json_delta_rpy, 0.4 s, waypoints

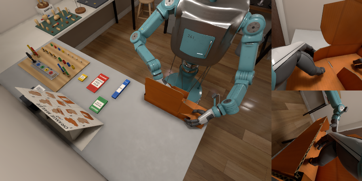R 527 -35 19, 42 4 -91, 0 100 5, 45, tips 15 17 124, 21 76 126, 4 77 125. L 573 166 30, 1 -77 -64, -100 -1 0, 46, tips 16 -16 124, 21 -77 126, 4 -77 125. Base. Camera 1017 117 853, -44 -33 -83, -54 84 -5

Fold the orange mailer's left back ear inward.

{"right": {"position": {"x": -1.5, "y": -0.8, "z": -9.8}, "rotation": {"roll": 0.3, "pitch": 0.8, "yaw": -0.2}, "grip": 0.45, "thumb": {"thumb_x": 7.3, "thumb_y": 2.4, "thumb_z": 0.5}, "index": {"index_x": -0.7, "index_y": 1.0, "index_z": 0.0}, "middle": {"middle_x": 0.2, "middle_y": -0.8, "middle_z": 0.0}}, "left": {"position": {"x": -44.1, "y": -47.0, "z": -0.2}, "rotation": {"roll": 7.0, "pitch": 0.2, "yaw": 2.2}, "grip": 0.47, "thumb": {"thumb_x": -0.1, "thumb_y": 0.5, "thumb_z": 0.0}, "index": {"index_x": 0.9, "index_y": 1.4, "index_z": 0.0}, "middle": {"middle_x": 0.0, "middle_y": -0.1, "middle_z": 0.0}}, "base": {"forward": 0.1, "left": 0.0, "turn_left": 0.0}}
